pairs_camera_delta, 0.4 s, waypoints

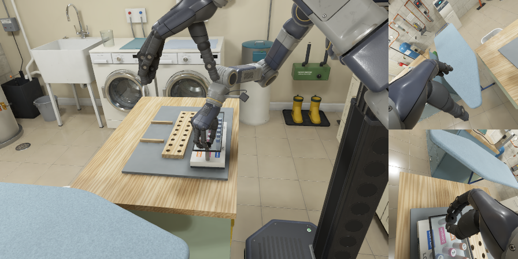R 46 50 927, 5 86 50, -69 39 -60, 19, tips 13 27 124, 24 61 125, 6 63 125, -10 43 56, -22 42 51. L -23 -99 479, 5 86 51, 99 3 -15, 96, tips 15 12 123, 21 -106 124, 4 -106 125, -13 -107 122, -28 -104 102. Base. Camera 627, -5 -86 -50

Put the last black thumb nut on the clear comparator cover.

R: position x=-1 y=-1 z=+2 rotation rx=+2.8 ry=+44.4 rz=+26.4 grip=-15 thumb thumb_x=+4 thumb_y=+21 thumb_z=-6 index index_x=-2 index_y=-10 index_z=-3 middle middle_x=+0 middle_y=-10 middle_z=-3 ring ring_x=+0 ring_y=+0 ring_z=+0 little little_x=+0 little_y=+0 little_z=+0 | L: position x=+0 y=+0 z=+0 rotation rx=-0.1 ry=+0.0 rz=+0.1 | base forward=+0 left=+0 turn_left=+0.0
